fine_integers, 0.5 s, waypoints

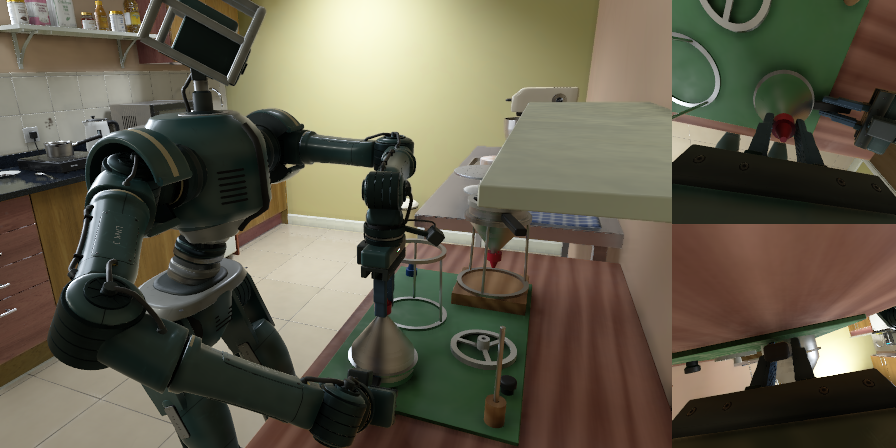R 445 -165 26, -10 86 -50, -99 -11 1, 20. L 436 -68 139, 0 0 -100, 2 -100 0, 29. Base. Camera 669 -773 533, -40 86 -31, 91 41 -3
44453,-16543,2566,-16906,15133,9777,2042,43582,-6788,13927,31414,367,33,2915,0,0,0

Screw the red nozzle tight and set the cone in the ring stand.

44434,-16571,2543,-16922,15113,9826,26,43522,-6672,13619,30512,-7735,-37,2252,-13,0,1
